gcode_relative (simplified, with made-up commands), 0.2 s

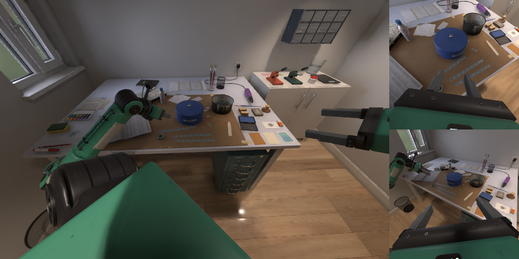R 552 -14 362, 15 89 -42, 99 -12 10, 110. L 400 524 210, 71 15 -69, 12 -99 -8, 50. Camera 114 57 595, 54 49 -68, 67 -74 0

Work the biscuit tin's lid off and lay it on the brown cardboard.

T1 G91 G1 X0.0 Y0.1 Z0.0
T2 G91 G1 X43.2 Y9.3 Z-31.4 A-1.3 B-1.4 C6.9 S50.3
